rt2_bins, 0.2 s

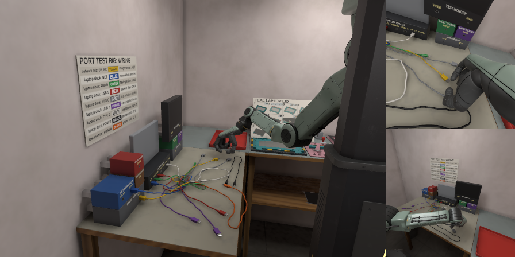R 556 452 40, -27 5 -96, 34 94 -5, 13, tips 22 34 129, 23 78 131, 8 52 88, -13 49 77. Base. Camera -743 310 545, 94 23 -27, 24 -97 1

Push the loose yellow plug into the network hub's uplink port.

0 129 140 129 125 128 88 228 128 128 128 128 128 128 128 128 129 128 128 129 128 128 128
